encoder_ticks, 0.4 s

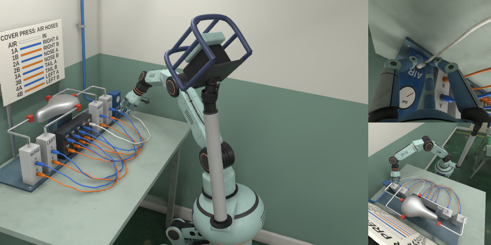R joints 40 34 67 39 53 -157, 594 -355 59, 49 9 -86, -18 98 0, 10, tips 0 -25 146, 7 2 148, -6 3 147. Torso joints 84. Base. Camera -205 1296 919, 23 -87 -44, -95 -30 10
2502,2437,2812,2488,2656,258,10,0,-25,146,7,2,148,-6,3,147,84,0,0,2048

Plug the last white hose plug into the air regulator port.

2503,2436,2812,2488,2656,257,19,0,-35,147,7,4,146,-7,4,147,84,0,0,2048
